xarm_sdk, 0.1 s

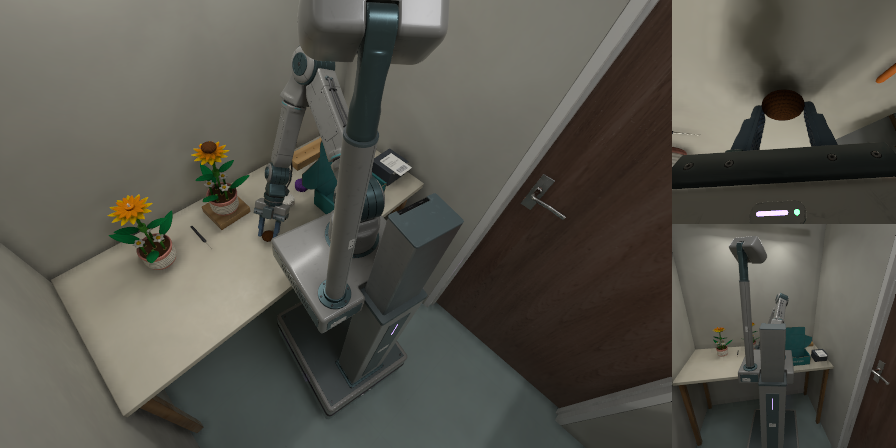R 291 182 33, -34 40 -85, -76 -65 0, 44. Base. Camera -379 415 1019, 48 -38 -79, -54 -84 8
arm.set_servo_cartesian([290.8, 182.2, 33.4, 180.0, 32.0, -49.5])
arm.set_gripper_position(338)
base.move(0.0, 0.0, 0.0)

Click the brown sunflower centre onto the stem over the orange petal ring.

arm.set_servo_cartesian([283.3, 198.1, 66.4, 179.9, 31.0, -52.0])
arm.set_gripper_position(260)
